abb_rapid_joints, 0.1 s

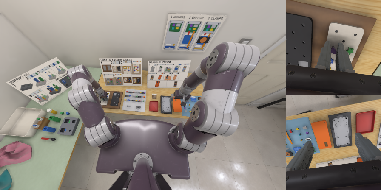R joints 11 14 28 122 0 16 -11, 336 -241 1050, 0 0 -100, 0 100 0, 94. L joints 32 62 23 79 0 16 -33, 407 405 852, -1 0 -100, 2 100 0, 16. Torso joints 852. Base. Camera 8 5 1710, 48 3 -88, 6 -100 0
T_ROB_R: MoveAbsJ [10.9,14.2,27.8,121.9,0.1,16.1,-11.0], vmax, fine, tool0;
T_ROB_R: g_MoveTo 94.0;
T_ROB_L: MoveAbsJ [32.0,62.2,23.4,78.6,0.1,16.0,-33.0], vmax, fine, tool0;
T_ROB_L: g_MoveTo 16.1;
Set_torso [852.5];
Set_base [0.0,0.0,0.0];

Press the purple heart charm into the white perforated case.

T_ROB_L: MoveAbsJ [31.9,62.8,23.4,78.0,0.1,16.0,-32.9], vmax, fine, tool0;
T_ROB_L: g_MoveTo 0.0;
